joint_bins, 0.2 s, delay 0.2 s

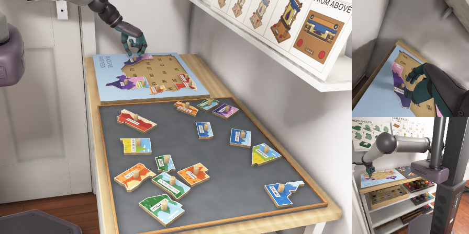R joints -83 87 -68 76 49 33 46, 557 380 52, 9 -4 -99, 96 -26 10, 21, tips 15 29 124, 24 65 125, 6 65 125, -10 41 62, -22 39 57. Torso joints 716. Base. Camera 165 -880 511, 37 79 -49, 92 -39 6

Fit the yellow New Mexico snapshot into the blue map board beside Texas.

133 110 147 159 139 97 95 53 128 128 128 128 128 128 128 128 128 128 128 128 128 128 128 132 128 128 128
